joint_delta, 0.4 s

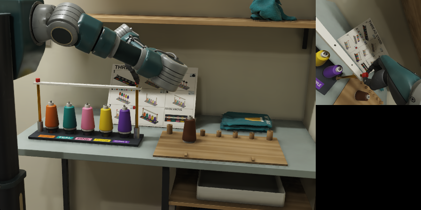R joints 33 58 -33 121 33 -83 29, 527 -283 264, 8 -31 -95, 99 12 4, 4, tips 16 34 124, 15 62 125, 7 45 63, -10 43 56, -22 42 51. Torso joints 832. Base. Camera -1100 -611 602, 96 14 -26, 15 -99 2

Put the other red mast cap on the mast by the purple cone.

R489500497498488510506496t501508498i501492498m500500500r500500500l500500500 B500500500
